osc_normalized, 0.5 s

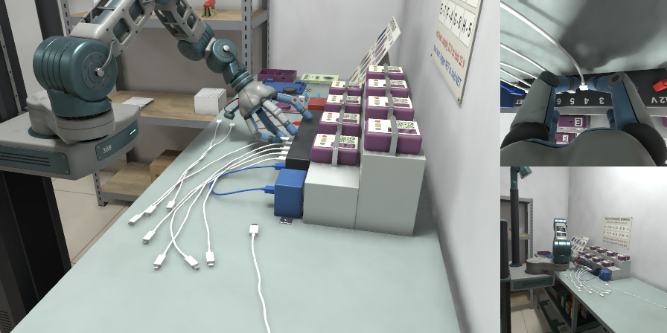R 525 253 852, 68 -12 -72, 62 62 48, 85, tips 0 -21 156, 20 0 156, 0 83 157, -87 0 158. Base. Camera 743 -795 1276, -26 86 -44, 96 28 -1

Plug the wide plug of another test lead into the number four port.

[0.028, 0.004, 0.000, -0.006, -0.003, -0.008, 0.13, 0.000, 0.000, 0.000, 0.000, 0.000, 0.000, 0.000, 0.000, 0.000, 0.000, 0.000, 0.000, 0.000, 0.000, 0.000]
